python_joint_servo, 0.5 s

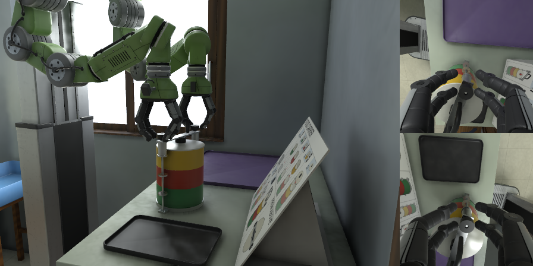R joints -1 -24 76 61 119 149 -70, 463 -192 226, 0 0 -100, -98 -18 0, 29, tips 19 -23 146, 18 23 146, -18 23 146, -18 -23 146. L joints -25 -9 70 50 124 143 -21, 478 9 227, 0 0 -100, 98 18 0, 29, tips 18 23 146, 18 -22 147, -18 -23 146, -18 23 146. Torso joints 834. Base. Camera 878 -874 384, -40 90 -19, 91 40 1
right.servo_j([-0.015, -0.418, 1.328, 1.063, 2.080, 2.599, -1.230])
right.gripper.move(0.029)
right.move_thumb(0.019, -0.023, 0.146)
right.move_index(0.018, 0.023, 0.146)
right.move_middle(-0.018, 0.023, 0.146)
right.move_ring(-0.018, -0.023, 0.146)
left.servo_j([-0.443, -0.157, 1.223, 0.869, 2.158, 2.500, -0.359])
left.gripper.move(0.029)
left.move_thumb(0.018, 0.023, 0.146)
left.move_index(0.018, -0.022, 0.147)
left.move_middle(-0.018, -0.023, 0.146)
left.move_ring(-0.018, 0.023, 0.146)
torso.move(0.834)
base.move(0.000, 0.000, 0.000)

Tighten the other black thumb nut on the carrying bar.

right.servo_j([-0.031, -0.422, 1.434, 0.907, 2.185, 2.471, -1.878])
right.gripper.move(0.013)
right.move_thumb(0.019, -0.014, 0.144)
right.move_index(0.018, 0.012, 0.143)
right.move_middle(-0.018, 0.011, 0.143)
right.move_ring(-0.018, -0.011, 0.143)
left.servo_j([-0.469, -0.130, 1.098, 1.021, 2.045, 2.640, 0.315])
left.gripper.move(0.011)
left.move_thumb(0.018, 0.012, 0.147)
left.move_index(0.018, -0.012, 0.147)
left.move_middle(-0.018, -0.023, 0.147)
left.move_ring(-0.018, 0.022, 0.147)
